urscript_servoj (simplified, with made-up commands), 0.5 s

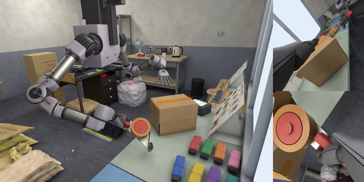R joints -36 47 108 -81 55 -83, 276 -209 164, 34 94 -3, -14 2 -99, 0, tips 28 74 99, 24 87 123, 5 29 75, -10 26 72, -24 24 57. L joints -3 29 130 71 -81 -40, 393 196 222, 10 -26 -96, -34 90 -27, 29, tips 55 -104 74, 30 -144 97, 5 -154 102, -20 -145 98, -44 -122 86. Torso joints 472. Base. Camera 606 -1015 646, -31 88 -35, 95 32 -3
right: servoj([-0.6287, 0.8213, 1.8839, -1.4197, 0.9514, -1.4431])
right: rq_move(255)
right: set_thumb([0.028, 0.074, 0.099])
right: set_index([0.024, 0.087, 0.123])
right: set_middle([0.005, 0.029, 0.075])
right: set_ring([-0.010, 0.026, 0.072])
right: set_little([-0.024, 0.024, 0.057])
left: servoj([-0.0596, 0.5145, 2.2758, 1.2454, -1.4190, -0.6897])
left: rq_move(177)
left: set_thumb([0.055, -0.104, 0.074])
left: set_index([0.030, -0.144, 0.097])
left: set_middle([0.005, -0.154, 0.102])
left: set_ring([-0.020, -0.145, 0.098])
left: set_little([-0.044, -0.122, 0.086])
set_torso([0.472])
set_base([0.000, 0.000, 0.0000])

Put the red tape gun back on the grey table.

right: servoj([-0.7378, 0.8578, 1.7578, -1.6010, 0.7019, -1.7514])
right: set_thumb([0.028, 0.087, 0.087])
right: set_index([0.024, 0.082, 0.124])
right: set_middle([0.005, 0.028, 0.074])
right: set_little([-0.024, 0.025, 0.052])
left: servoj([-0.0593, 0.5132, 2.2751, 1.2439, -1.4200, -0.6908])
left: set_thumb([0.056, -0.105, 0.074])
left: set_little([-0.044, -0.121, 0.086])
set_base([0.000, 0.000, -0.0004])
